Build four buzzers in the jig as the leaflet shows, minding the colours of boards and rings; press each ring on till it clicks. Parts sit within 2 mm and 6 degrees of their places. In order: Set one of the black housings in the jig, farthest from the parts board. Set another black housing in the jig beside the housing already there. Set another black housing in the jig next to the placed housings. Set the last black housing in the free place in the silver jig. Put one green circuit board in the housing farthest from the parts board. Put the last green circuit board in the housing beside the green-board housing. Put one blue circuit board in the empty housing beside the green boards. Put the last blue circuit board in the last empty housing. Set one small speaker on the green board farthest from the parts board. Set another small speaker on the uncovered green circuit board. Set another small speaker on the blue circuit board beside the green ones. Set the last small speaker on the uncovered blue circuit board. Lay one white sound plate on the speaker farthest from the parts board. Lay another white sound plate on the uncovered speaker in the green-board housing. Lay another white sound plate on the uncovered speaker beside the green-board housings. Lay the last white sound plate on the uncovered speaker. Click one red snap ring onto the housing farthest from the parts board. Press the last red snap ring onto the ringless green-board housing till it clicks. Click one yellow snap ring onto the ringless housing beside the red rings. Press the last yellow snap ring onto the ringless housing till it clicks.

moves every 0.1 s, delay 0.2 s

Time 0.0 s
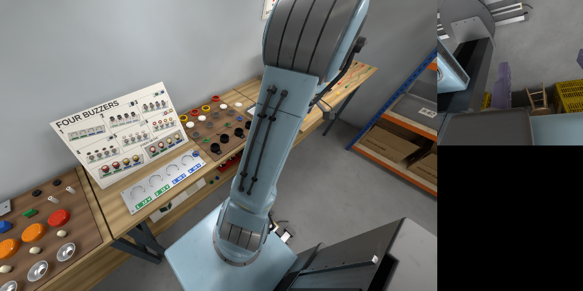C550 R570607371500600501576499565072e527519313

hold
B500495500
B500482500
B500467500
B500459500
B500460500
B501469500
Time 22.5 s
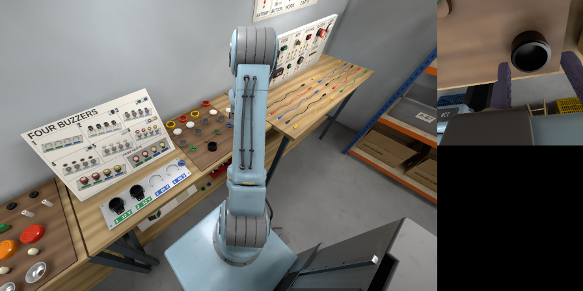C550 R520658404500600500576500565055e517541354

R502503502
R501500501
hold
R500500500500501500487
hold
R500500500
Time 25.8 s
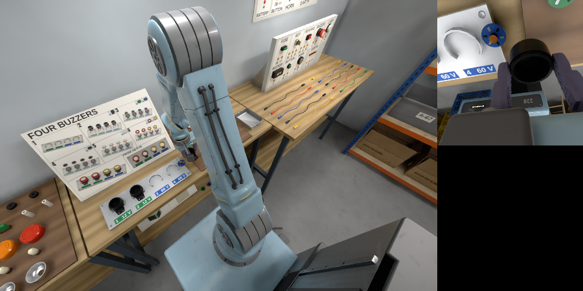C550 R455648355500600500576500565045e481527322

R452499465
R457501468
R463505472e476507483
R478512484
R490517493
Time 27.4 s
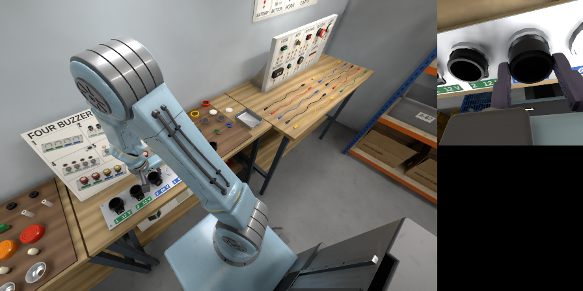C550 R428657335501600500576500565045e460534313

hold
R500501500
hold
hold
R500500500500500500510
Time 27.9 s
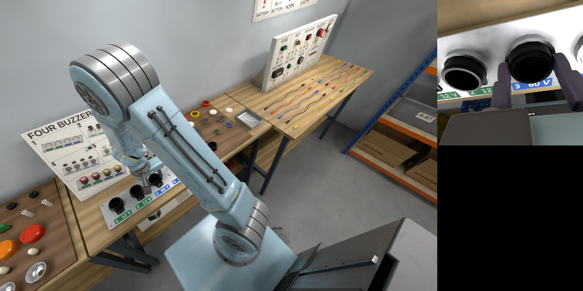C550 R428659335501600500576500565045e459536314

R500500500500500500507
hold
hold
hold
hold
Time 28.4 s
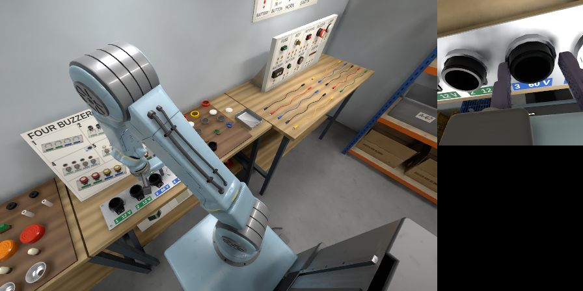C550 R428659335501600500576500565052e459536314

R500499499
R499497499
R499487499
R501477501500499501500
R512475507500496501500
R523479516500491500500
R537488526500485500500
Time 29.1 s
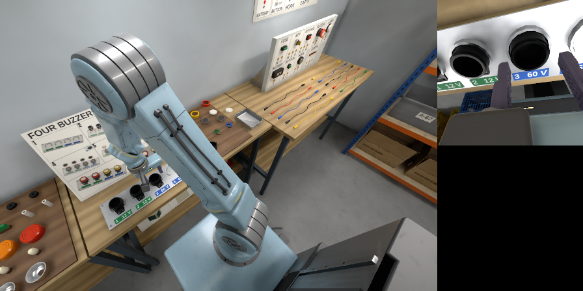C550 R431649337500600500573500569052e466531311

R548496532500481500500
R553500535500480500500
R554500536500479500500
R553500536500479500500
R554500537500478500500
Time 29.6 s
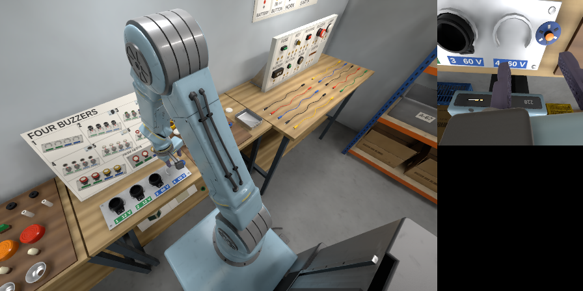C550 R454647353500600500547500588052e483527322

R554500536500479500500
R553500535500479500500
R548501532500479500500
R541503528500482500500
R527509518500489500500
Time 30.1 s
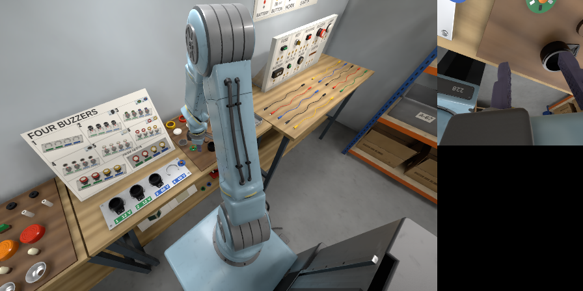C550 R483648372500600500509500600052e502527333

R514514510
R505511503
hold
hold
R499500500
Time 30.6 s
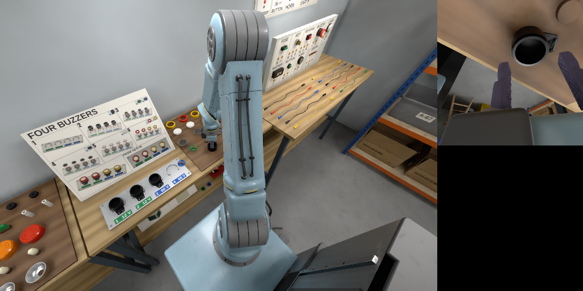C550 R491652377500600499499501600052e507531339

hold
hold
R500503500501496500500
R501507501501493500500
R501511501500494500500
R501514500500496500500
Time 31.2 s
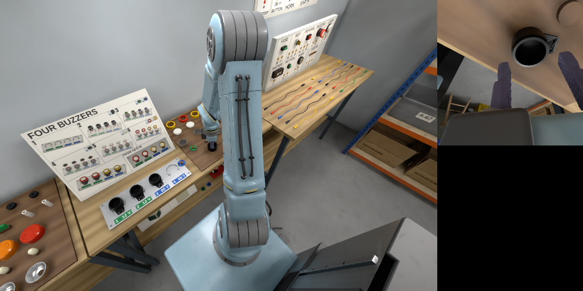C550 R491654377500600500493500600052e507531341

R500514500
R500512500
R500507501
R500502502
hold
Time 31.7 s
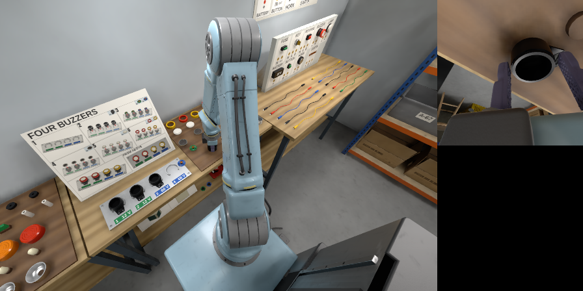C550 R491660378500600500490500600052e505535346

hold
R500500500500500500489
hold
hold
hold
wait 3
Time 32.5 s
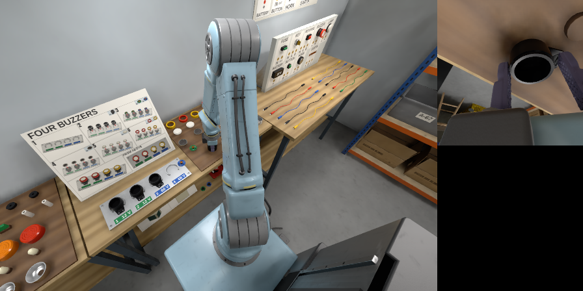C550 R491660378500600500490500600046e505535346

hold
R500500500500500500493
R500500500500500500504
hold
hold
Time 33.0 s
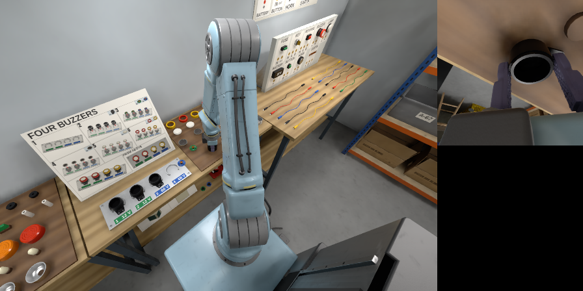C550 R491660378500600500490500600045e505535346

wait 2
R498489499
R496479498500501500500
R492481496500509500500
R487488494499517500500
R482494492499525500500
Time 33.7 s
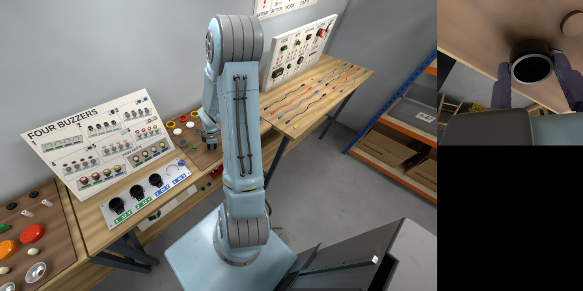C550 R490654377500600501493499600045e505531341

R478496489500532500500
R475498488500534500500
R473498487500535500500
R473498487500535500500
R473498487500535499500
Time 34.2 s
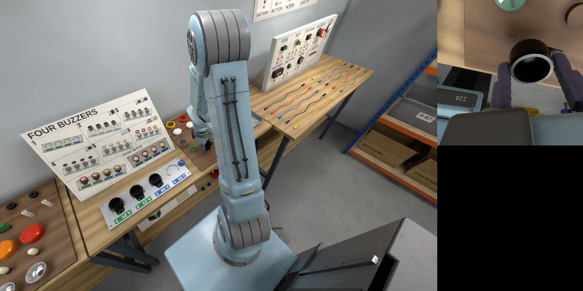C550 R477651371499600500551500586045e494529334

R472498487500536499500
R472498487500535500500
R473498487500535500500
R474498487500535500500
R473499487500535500500
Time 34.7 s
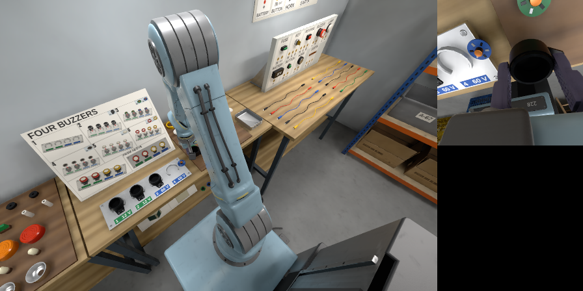C550 R462650364500600500594500535045e480529325

R473498487500535500500
R473498487500535500500
R474498488500534500500
R480500491500530500500
R488502494499524500500
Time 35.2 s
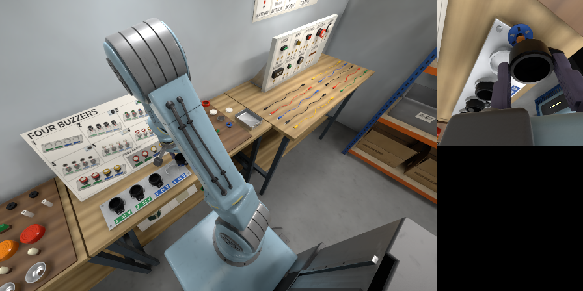C550 R449649358500600500597500476045e468531315

R491508496500513501500
R492513496500504500500
R496510498
R499504500500500500500
hold
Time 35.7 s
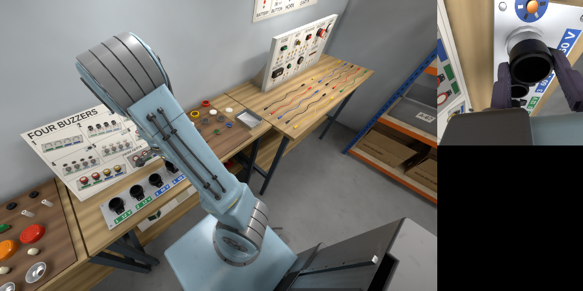C550 R443653354500600500587500450045e462534314

hold
hold
R500502500
R499506500
R499509500500501500500
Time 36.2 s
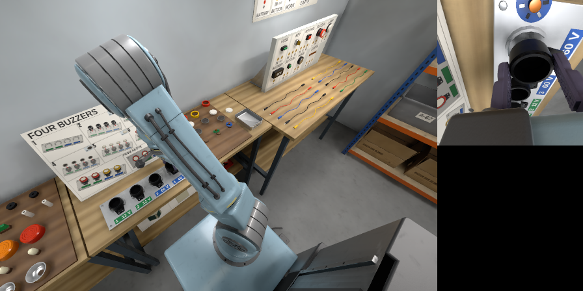C550 R442654355500600500586500450045e462534314

R500509500
R500509500
R500508500
R500505500
hold
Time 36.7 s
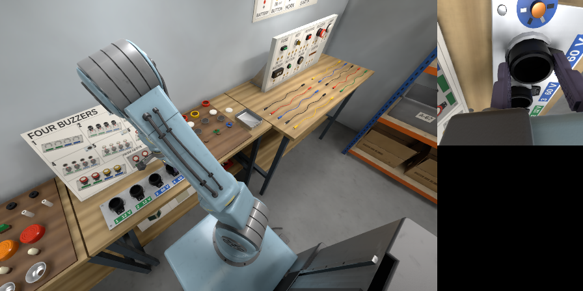C550 R442659354500600500586500449045e459537317

hold
R500500500500500500510
R500500500500500500506
hold
hold
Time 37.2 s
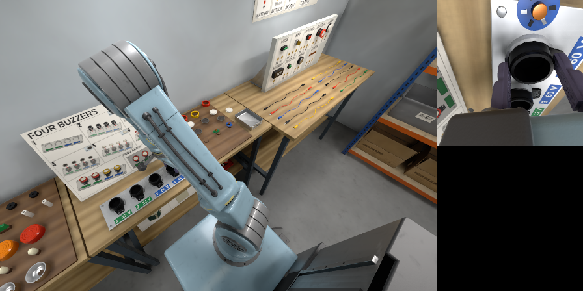C550 R442659355500600500586500449051e459537317

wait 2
R499499501
R498497501
R499488501
R499479499500499500500
R497476495500496500500
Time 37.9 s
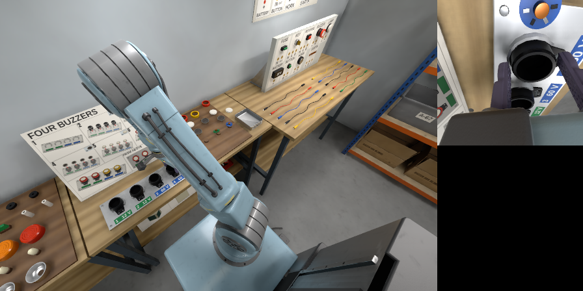C550 R442655355500600500586500449051e460536316

R494479492500491500500
R494487491500484500500
R495495491500478500500
R492499489500473500500
R490499485500469500500
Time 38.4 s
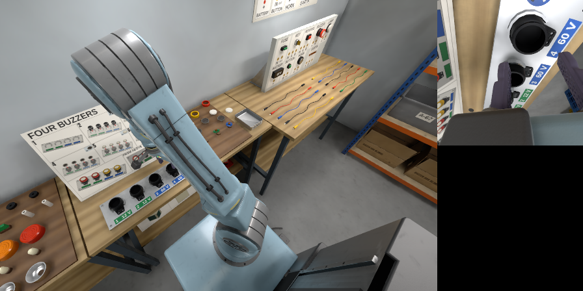C550 R440647351500600500596500471051e465531310

R489500482500467500500
R489500482500467500500
R488500482500467500500
R488500483500467500500
R489500484500469500500
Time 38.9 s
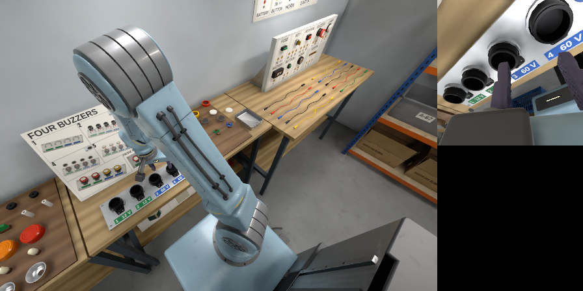C550 R433647342500600500595500532051e467529309

R491500486500471500500
R494501489499475500500
R496503493499480500500
R496509495500488500500
R496514494
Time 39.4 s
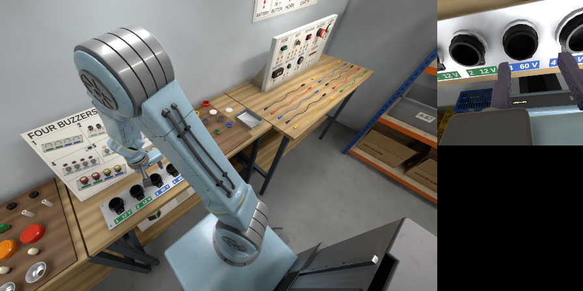C550 R429648335500600500567500574051e467529310

R497511496
hold
hold
hold
hold
R500506500
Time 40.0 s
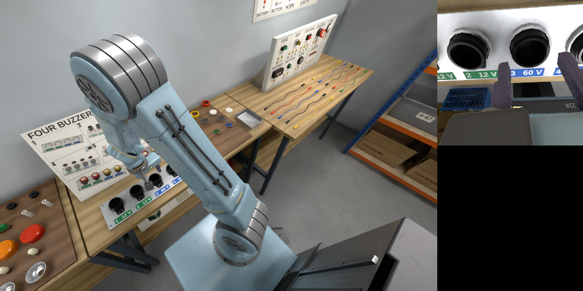C550 R428652333500600500565500576051e464531310

R500513501
R500516501
R500513500
R501508500
R502503501
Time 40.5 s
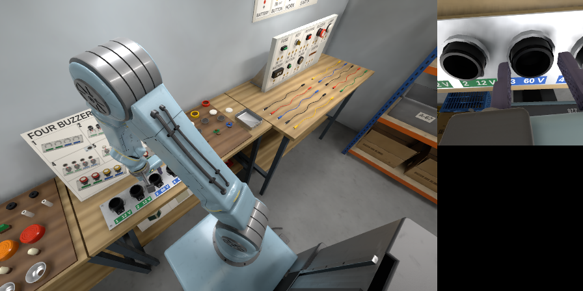C550 R428658334500600500565500576051e460535313

hold
hold
R500500501500500500490
hold
R500500500
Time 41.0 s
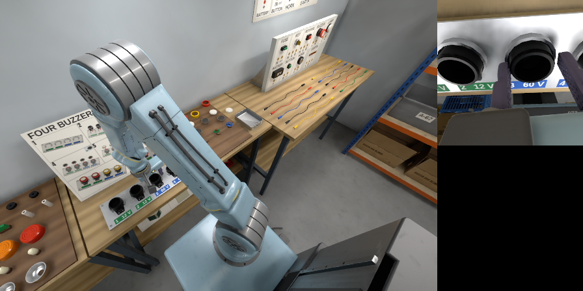C550 R428658334500600500565500576047e460535313

R500500500500500500492
hold
hold
R500500500500500500504
hold
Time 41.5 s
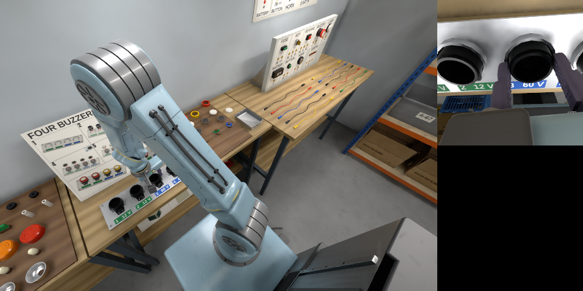C550 R428658334500600500565500576045e460535313

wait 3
R500500500500502500500
R499500500500505500500
R499500501500507500500
R499500501500508500500
R499500501500507500500
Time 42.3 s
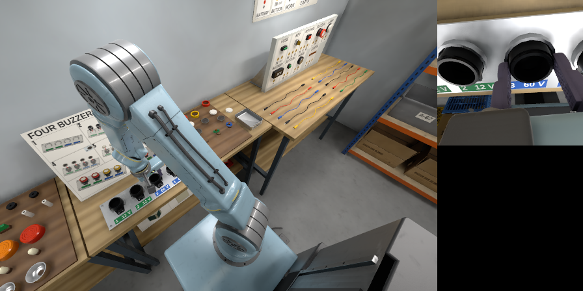C550 R428658334500600500569500572046e459535313

R499500501500505500500
hold
R499500500500501500500
hold
hold
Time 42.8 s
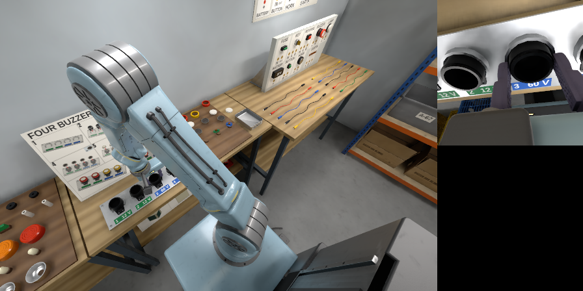C550 R428658335500600500575500566046e459535313

R500500500500500500510
R500500500500500500506
hold
hold
hold
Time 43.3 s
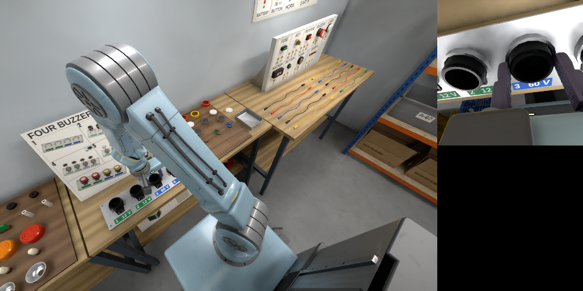C550 R428658335500600500575500566052e459535312

hold
R500499499
R499497499
R499488499
R501479502
R509476510500499500500
R517479521500498500500
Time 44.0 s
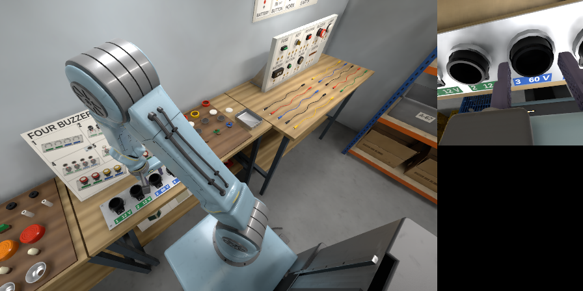C550 R428653335500600500575500566052e462532310

R527489533500496500500
R536497542500496500467
R540502546500496500500e518501527
R540502548500495500500e518502528
R539502547500495500500e519504529
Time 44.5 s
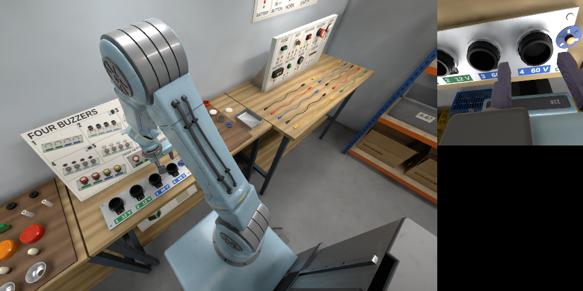C550 R443648353500600500571500571042e474529319

R540503547500495500500e521505529
R538503544500496500500
R532504538500496500500
R520510525
R510515511
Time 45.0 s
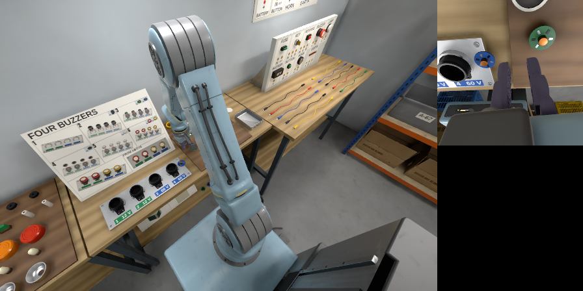C550 R464650377500600500564500577019e484533334

R503511504
hold
hold
hold
hold
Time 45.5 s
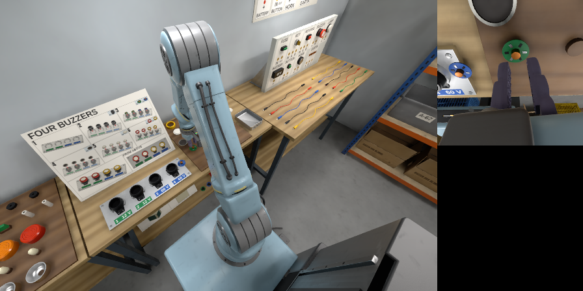C550 R466654380500600500564500577019e485535339

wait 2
R500506500
R500512500
R500513500
R500511500
R501507501
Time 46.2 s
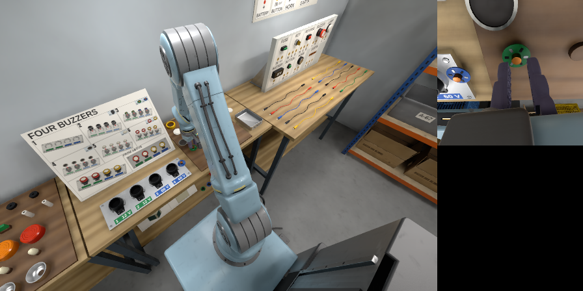C550 R466658380500600500564500577019e483537341

R501503502
hold
hold
R501500500500500500481
hold
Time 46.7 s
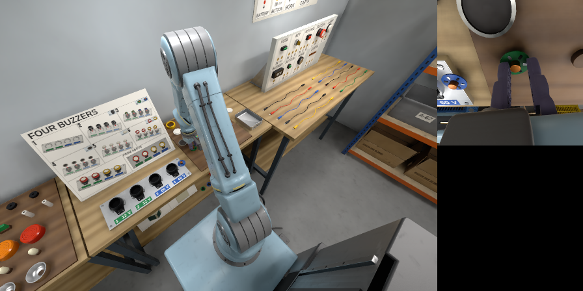C550 R467660381500600500564500577019e483539343

hold
hold
hold
hold
hold
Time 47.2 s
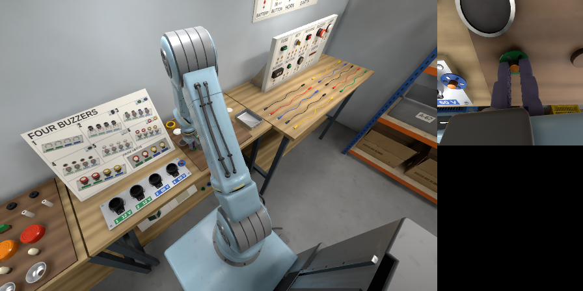C550 R467660381500600500564500577010e483538343

hold
R498488499
R495476496
R485476483500501500500
R472483470500502500500
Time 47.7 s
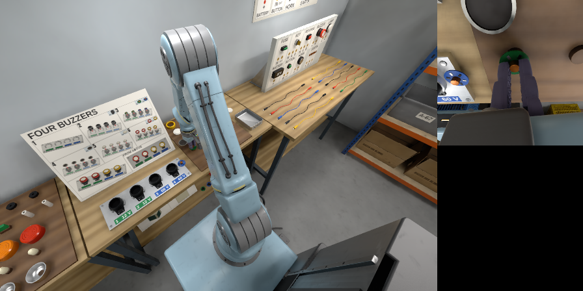C550 R466655380500600500564500577010e484536339

R461490460500503500500
R457496455500503500500
R455498453500503500500
R456498453500503500500
R456498453500503500500
